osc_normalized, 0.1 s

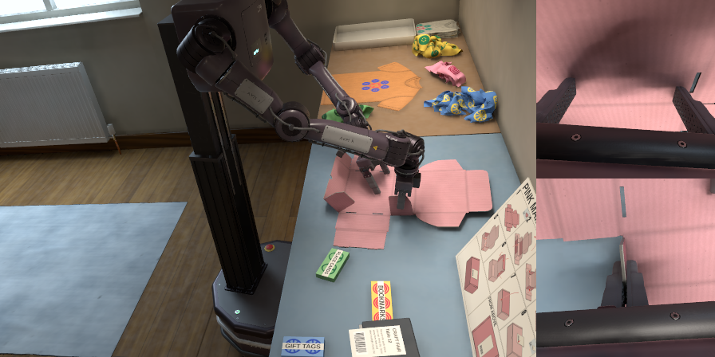R 543 -85 49, -12 -1 -99, -8 100 0, 2. L 457 71 17, 38 -4 -92, 10 100 0, 108. Base. Camera 723 -1305 1022, -37 74 -56, 93 34 -16

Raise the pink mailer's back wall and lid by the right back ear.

[-0.026, -0.006, 0.016, 0.015, -0.102, 0.000, 0.99, 0.000, 0.000, 0.000, 0.000, 0.000, 0.000, -1.00, 0.000, 0.000, 0.000]
